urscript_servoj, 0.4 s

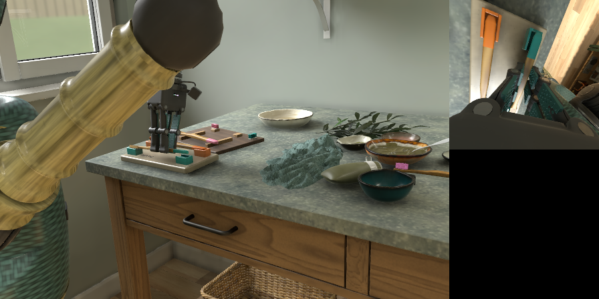R joints 135 37 74 126 -42 -94 -41, 438 -80 52, -22 -18 -96, -82 -50 28, 13. Torso joints 333. Camera 227 -1086 327, 32 90 -28, 93 -35 -6
servoj([2.3646, 0.6424, 1.3002, 2.1959, -0.7404, -1.6360, -0.7229])
rq_move(226)
set_torso([0.333])

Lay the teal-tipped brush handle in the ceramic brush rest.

servoj([2.3525, 0.6512, 1.3018, 2.1988, -0.7294, -1.6142, -0.7283])
rq_move(255)
